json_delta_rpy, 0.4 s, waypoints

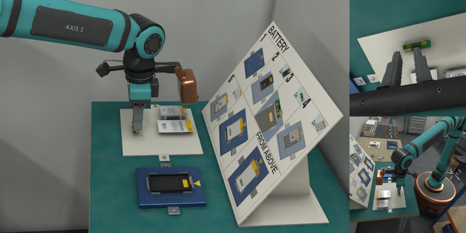R 686 109 41, 0 0 -100, 39 92 0, 20. Camera 212 -779 716, 46 70 -54, 86 -50 7

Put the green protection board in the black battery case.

{"arm": {"position": {"x": 0.0, "y": 1.2, "z": -14.0}}}
